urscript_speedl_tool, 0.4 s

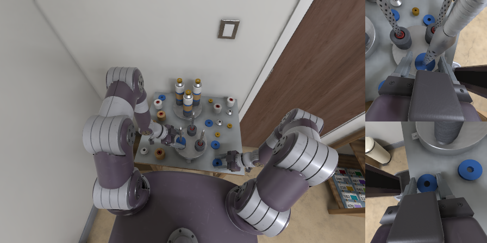R 193 816 256, -70 70 13, 19 1 98, 52. L -7 734 354, 70 71 4, 6 1 -100, 68. Base. Camera 835, 0 84 54, 100 0 0

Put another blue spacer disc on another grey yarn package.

speedl(in_tool([0.054, 0.004, -0.053, 0.00, 0.00, 0.00]), a=5) # right
rq_move(139) # right
speedl(in_tool([-0.023, -0.007, -0.024, 0.00, 0.00, 0.00]), a=5) # left
rq_move(70) # left
set_base([0.000, 0.000, 0.000])
